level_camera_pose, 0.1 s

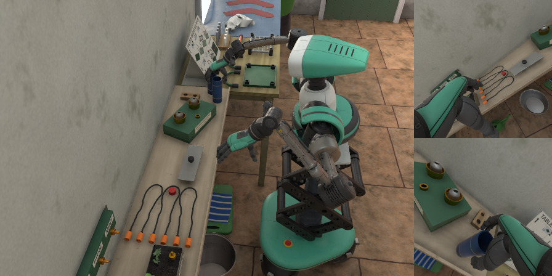R 28 1190 1790, 1 100 1, -99 1 13, 66, tips 15 6 124, 23 87 126, 7 88 125, -10 40 66, -21 39 60. L 87 981 1005, 0 100 0, 99 0 -15, 96, tips 15 12 123, 21 -106 124, 4 -106 125, -13 -107 122, -28 -104 102. Base. Camera 1316, -1 66 75, 100 2 0
R507798698501600501401501513066t500500500i500500500m500500500r500500500l500500500 L522745501500600500599500485096t500500500i500500500m500500500r500500500l500500500 B500500500

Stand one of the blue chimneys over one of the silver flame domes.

R507798698501600501401501512057t500506500i500496500m500495500
